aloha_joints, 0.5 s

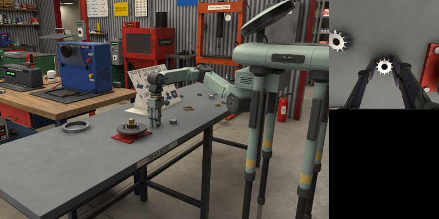R joints 33 104 -83 113 -74 91 -100, 627 187 862, 0 0 -100, -2 100 0, 39. Torso joints 583. Base. Camera -277 1337 1379, 57 -77 -29, -81 -59 0
[0.583, 1.823, -1.453, 1.973, -1.291, 1.580, -1.753, 0.32, 0.583, 0.000, 0.000, 0.000]

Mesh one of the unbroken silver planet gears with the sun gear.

[0.585, 1.831, -1.439, 1.970, -1.279, 1.587, -1.755, 0.24, 0.583, 0.000, 0.000, 0.000]
